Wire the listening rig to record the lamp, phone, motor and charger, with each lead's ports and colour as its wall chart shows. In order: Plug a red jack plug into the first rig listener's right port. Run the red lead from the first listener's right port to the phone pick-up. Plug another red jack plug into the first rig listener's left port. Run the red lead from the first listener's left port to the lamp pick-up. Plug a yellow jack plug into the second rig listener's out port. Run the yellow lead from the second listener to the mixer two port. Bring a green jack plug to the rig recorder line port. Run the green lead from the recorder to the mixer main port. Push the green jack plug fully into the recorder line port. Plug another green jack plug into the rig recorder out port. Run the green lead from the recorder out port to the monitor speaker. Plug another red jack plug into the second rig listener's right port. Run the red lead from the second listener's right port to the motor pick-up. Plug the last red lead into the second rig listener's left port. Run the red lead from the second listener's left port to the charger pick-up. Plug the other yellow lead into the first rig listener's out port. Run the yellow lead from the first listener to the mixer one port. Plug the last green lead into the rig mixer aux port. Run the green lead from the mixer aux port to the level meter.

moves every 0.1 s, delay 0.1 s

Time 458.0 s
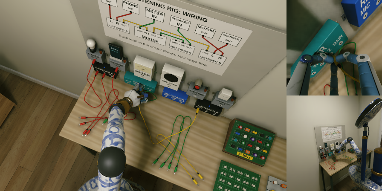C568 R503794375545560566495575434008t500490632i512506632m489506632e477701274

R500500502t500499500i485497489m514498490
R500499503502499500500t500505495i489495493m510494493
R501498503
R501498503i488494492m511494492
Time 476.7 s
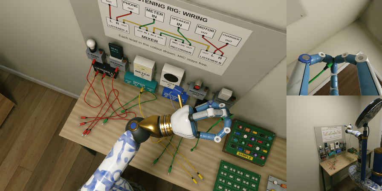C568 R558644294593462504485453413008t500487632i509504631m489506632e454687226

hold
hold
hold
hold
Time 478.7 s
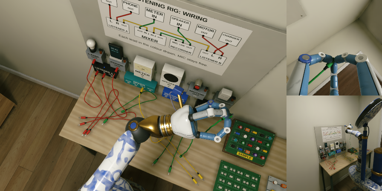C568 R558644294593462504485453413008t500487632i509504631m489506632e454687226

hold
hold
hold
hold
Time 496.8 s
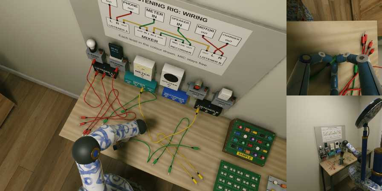C568 R464820319444583500459472587011t500486633i511507633m489507633e453709284

hold
Ri497499499m504497497
Rt500503498m505496496
hold
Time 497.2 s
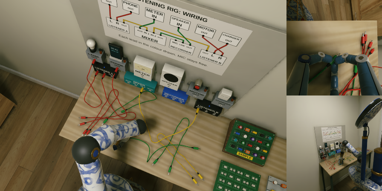C568 R464820319444583500459472587009t500486632i508505630m489507632e453710284

R500499500t500504497i498499499m506495494
R500494500502500500500t500505497i497499499m507494494e497496495
R501487500503501498500i496498499m508494494e495491488
R505482501501503493500t500506496m508493493
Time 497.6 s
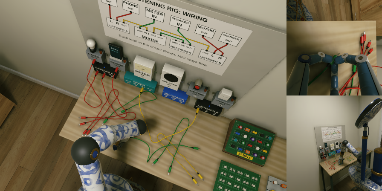C568 R464818319445583502459471586008t500486632i508504630m489507632e453709283

R510480504498505487500t500507496m509492492
R517481508496509481500t500507495i497498498
R524483510495513477500t500508495i496498498m510491491
R527487511495516475500t500508494m511490490e470501488
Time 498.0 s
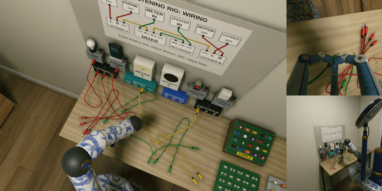C568 R470810322465593504464483592007t500486632i507504629m490507632e448703274

R527490511496518474500t500509494i496498498m511490489e463509494
R525493511499519474500t500510493i496498498m512489488e461513496
R526494511503521475500m512489487e460518498
R525495511507521476500i496498499m512488487
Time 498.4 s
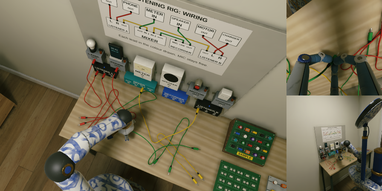C568 R483806326502600505487495599006t500486632i506503628m490507632e434705270

R526495511510521477500
R526495510513521480500i497499501
R527496510517521482500
R528496510520520486500e477524503
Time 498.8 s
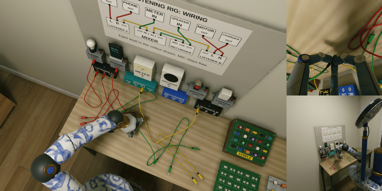C568 R495803331536592515515479597006t500486632i506503629m489507633e419715270

R529495510523519490500t500510492m512487486
R530495510525519494500
R531495510526518499500i499500501
R532495511527517504500
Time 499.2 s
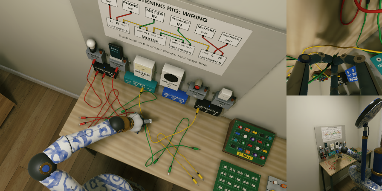C568 R509800336553579531537445575006t500486632i505503629m489506633e414721272

R531495512526515507500e563453496
R528494509522514510500t500511491i500500502m513487485e556464497
R526493506519513511500
R526493511519511512500
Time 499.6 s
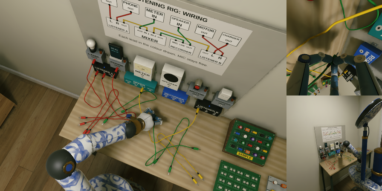C568 R522799341553572545559431542006t500486632i506503629m489506633e434706272

R532492516520511515500
R535493517519511516500
R531494518516509514500
R522496519510505510500
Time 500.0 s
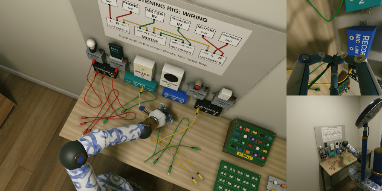C568 R535796348547568557577438511006t500486632i506503630m489506633e443709280

R515498517505502505500
R509499513502500502500
R503500507
Rt499508494i501501502m509489489
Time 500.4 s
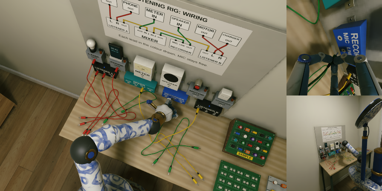C568 R541795355544567560582443504006t500486632i506503630m489507633e452710284

Rt500507494i502502502m509490489
Rt500508493
Ri501501502m510489489
R500499500501501500500
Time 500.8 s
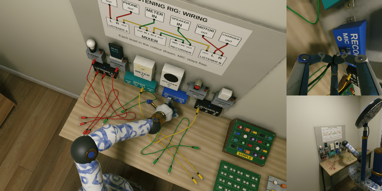C568 R541795355544567560582443504008t500486631i508504631m489507632e452710285

R502496502502505499500t500508495m509490490
R503493504503508498500
R502495504503506499500
R500498502
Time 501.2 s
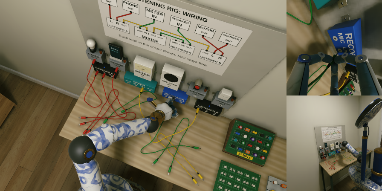C568 R542793356549564559581442496008t500486632i508505632m489507632e450711285

Rt500507495m508490491
hold
R500500500500501500500
R501501501500504501500
R502502503500506501500
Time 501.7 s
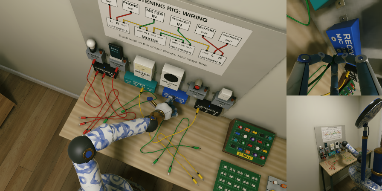C568 R542793356550564559581442494008t500486632i508505632m489507632e449711285

R503501504500505501500
R502500504
R502499503500500500500
R501499503
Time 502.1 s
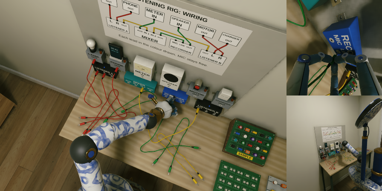C568 R543793357553565555581443489008t500486632i508505632m489507632e451711285

R501499503t500508494m509490490
Rt500508495m508491491
hold
Rt500509494i498499499m509490490
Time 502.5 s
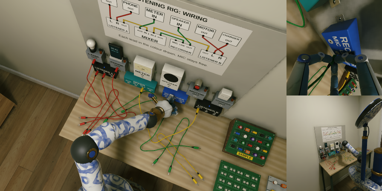C568 R543793358553565555581443490008t500486632i509505632m490507632e452710285

R500501500t500510493i496498497m511489488
R500503499505499498500
R500501499512497496500t500508494i498499499m510489489
R500497502510497495500t500509494i497499500
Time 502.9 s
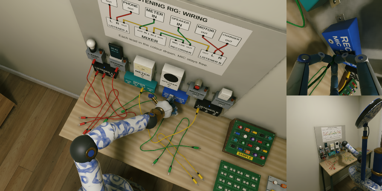C568 R543794358553563557581443488008t500486632i509504631m490506632e449713287

R502496503t499510493m511488488
R502498503502500499500t500508494i499499500m509489490
R501498503t499509494i498499499m510489489
R501500503
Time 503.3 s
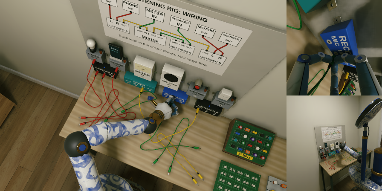C568 R543792359554555564579440485007t500486631i508504631m490506631e443720291

R502502502
R502502502m510489490
R502501503
R501500503
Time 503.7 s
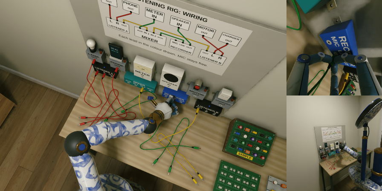C568 R543793359554554564579440485007t500486631i507504631m490506631e442721292

hold
Ri499499500m509488489
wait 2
R500500500499500498500
R500500499498500497500
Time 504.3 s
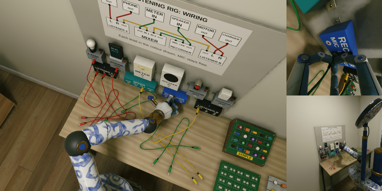C568 R544793360554554564579440485007t500485631i507504631m490506631e443721292

R500501499t499508494i501500501m508490491
R501502500t500507496m507491493
R500501501t500507495
R499499502t500508495
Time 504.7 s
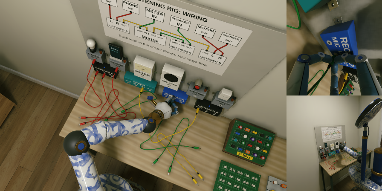C568 R544793360555554564577438486008t500486631i508504631m490506631e441723292

R500498501i499500500m508491492
R501497501t500509494i498499499m509490491
R502497500t500510494i491495491m510490490
R503499500t500509495i493496494m510489491
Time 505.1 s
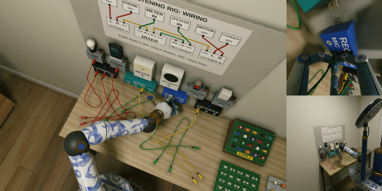C568 R544793360555554563577438486008t500485631i508504632m490506631e441722292

R502500501i494497495
Ri496498498
R500500502
hold
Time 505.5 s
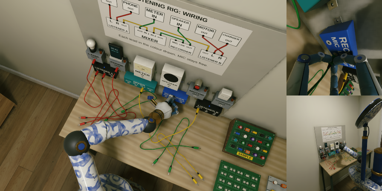C568 R544793360555554564577438486006t500485632i506503629m489506632e442722292

hold
R501501500505497498500t500508495i498499499m509492492
R501502499511494497500t500503498i499500499m503497497
R501501499514494497500t500499500i501500500m499500500
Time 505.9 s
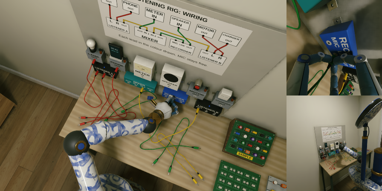C568 R544793360554550568576437485006t500485632i506503629m489506632e439728295

R501500499515496498500i501501500
R501500499515497499500t500498500i502501500m498501500
R503502498512498500500t500497500i503502500m498501500e487554518
R503502498508499500500m498501500e476593520
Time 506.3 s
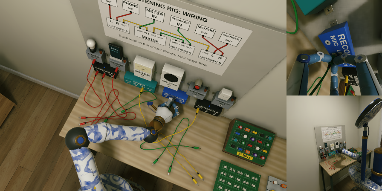C568 R544792360551535579576439478009t500483632i507503629m488507632e439736299

R499501500t500498500e482571510
Re493529502
Rt500501500i504502502m499501500
Rt500502500i505503503
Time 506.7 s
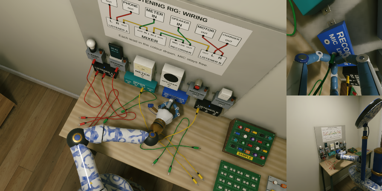C568 R544792359550529582576441474014t500481632i509505629m486508632e432761304

hold
R500499500i503502502
hold
Rm499500501
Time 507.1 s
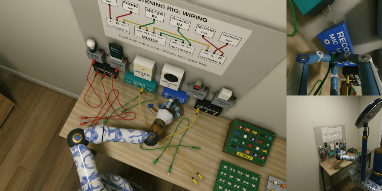C568 R544792359550529582576441474017t500482632i514507631m486508632e432761304

R500500502
R500500503t500504500i497499501m503498501
Rt500505500i496498501m504498500
Rt500505500m505498499
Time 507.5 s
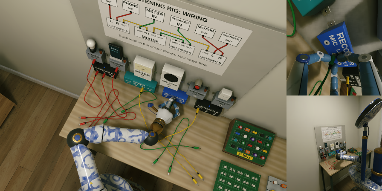C568 R544792360550529582576441474017t500483632i514508632m485508633e432761304

Rt500501500i499499499m502499499
Rt500507495i491495492m511493492
Rt500513489i483490484m518488483
R501500501t500517486i481489481m521486478
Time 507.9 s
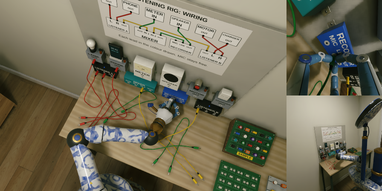C568 R544792360550529582576441474009t500486633i510505631m489507633e432761304

R503500504t500516487i484491485m518486481
R505501507t500515488i485492487m517487482e506508503
R507502509t500516487i484491486m519486481e505512503
R507502510i486491488e506511503
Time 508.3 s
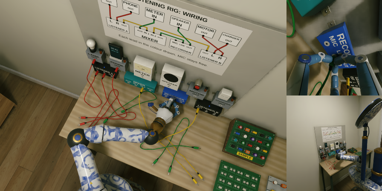C568 R544792361550529582576441474006t500486632i506504627m490507632e432763305

R506502509t500517488m520488481
R505502507
R502501502i487492493
R501500499
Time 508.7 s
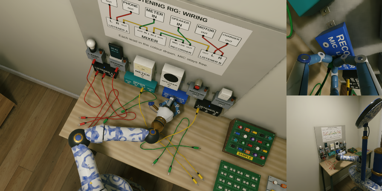C568 R545792362550529582576441475005t500486632i505504624m490507631e433765305

R501500499
hold
R502501500t500517486i487492491m520488479
hold
Rt500512491i491494494m514491487
Rt500503498i497498499m504498497
Rt500499500i500500501m499500500
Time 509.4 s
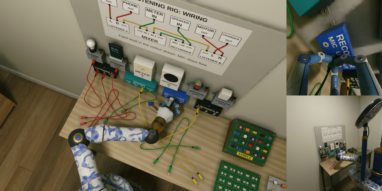C568 R545792362550529582576441474005t500486633i505503625m491506632e432765305

Rt500498500i501501500m499501500
Rt500498500i502502500m498501500
Rt500498500i502502500m497501500
Rt500497500i503502501m496502500
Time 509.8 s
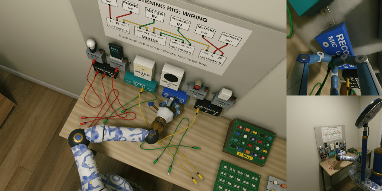C568 R545792362550529582576441474008t500483633i506504625m490507632e432765305

Rt500497500i503502501
Ri502501500
Rt500501500i503502503m498501500
Ri505502505
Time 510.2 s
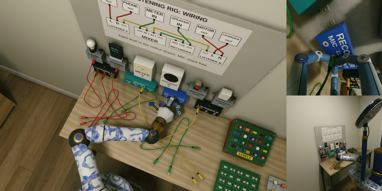C568 R545793362550529582576441474016t500480633i509506626m486509632e433765305

Ri505502505
Ri505502504m499500500
hold
hold
R498499497t500501500m501499500
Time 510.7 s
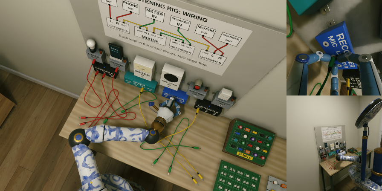C568 R545793362550529582576441474020t500481633i514508632m484510632e433765305

R496498494t500503500i499499501m502498500
Rt500506500i496498501m504497500
hold
R500500500t500500499i495497500m504498500
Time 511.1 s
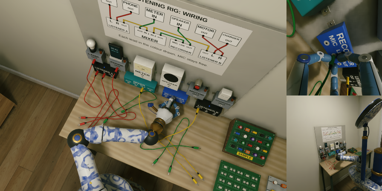C568 R544792360550529582576441474016t500484633i514508633m486508632e431765304

Rt500503498i496498497m504498498
Rt500510493i488493490m512493490
Rt500514491i485492486m515491486
Rt500509494i493496494m509493492
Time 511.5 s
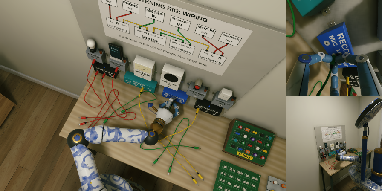C568 R544792360550529582576441474008t500486632i508505630m490507632e431765304

Ri492495493m509492492
R503500502t500511492i490493491m511491490
R505501506t500513491i488492489m513489488
R506502509t500515490i486491488m515488486e507507503
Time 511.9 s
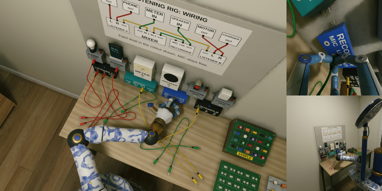C568 R544792361550529582576441474007t500486632i507505629m490507631e432765304

R507503511t500517488i485491488m517487484e506508503
R507503510t500518487m518487482e507507503
R506502507i486491490m520488482e505504502
R503501503e500501500
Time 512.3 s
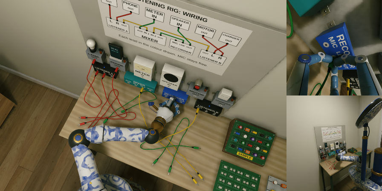C568 R545792362550529582576441475006t500486632i505504625m490506631e433767305

R501501499
R501500498
hold
hold
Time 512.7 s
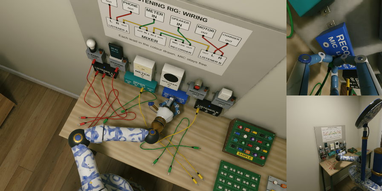C568 R544792362550529582576441474005t500486633i505504626m490506632e432766305

Rt500514489i489493492m516491485
Rt500505497i496497498m506496496
Rt500499500i499500500m499500500
Rt500499500i501501500m499501500
Rt500498500i502502500m498501500
Rt500498500i502502500m498501500
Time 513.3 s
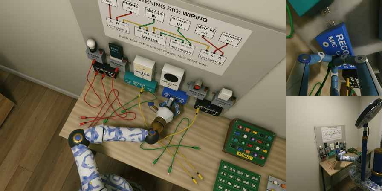C568 R544792362550529582576441474007t500484633i505504626m489507632e432766305

Rt500496499i504502500m496502500
Ri503501500
Ri501501500
Rt500500501i503501503
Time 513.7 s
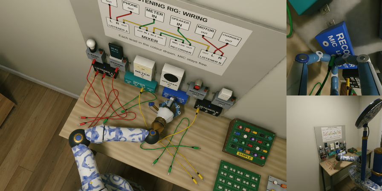C568 R545792362550529582576441474015t500480633i509506626m486509632e432767305

Rt500501500i504502504m499500500
Ri505502505
Ri505502504m499500501
Rt500501500
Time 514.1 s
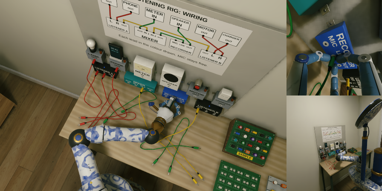C568 R545792362550529582576441474019t500481633i513508630m485509632e432767305

hold
Rt500501500i500500501m501499500
R499500498t500501500m500499500
R499500495t500503500i498499501m503498500
Rt500505500i496498500m505497500
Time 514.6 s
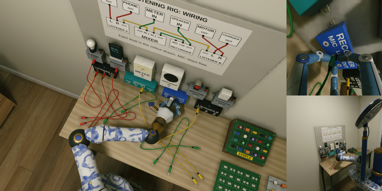C568 R545793361550529582576441474019t500482633i515509633m485509633e432767305

Rt500503500i495497500
Rt500499500i495497500m505498500
Rt500505496i494497495m506497495
R500499500t500512492i488493488m513492488
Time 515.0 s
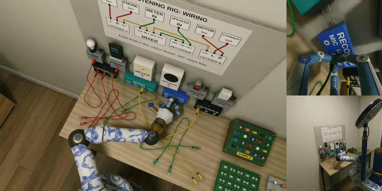C568 R544793361550529582576441474011t500484633i511506633m489506633e432767305

Rt500512492i488493488
R502501502t500511493
R505502506t500513492i486491488m513491489e504505502
R506502509t500513491i486491487m514490487e507508503
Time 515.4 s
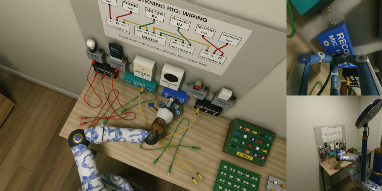C568 R544792361550528582576441474007t500486631i509506630m492506631e432767305

R507503511t500515490i484490487m515489486
R507503509t500517488i484489487m517488483
R505503506m518488482
R502502502i485490489
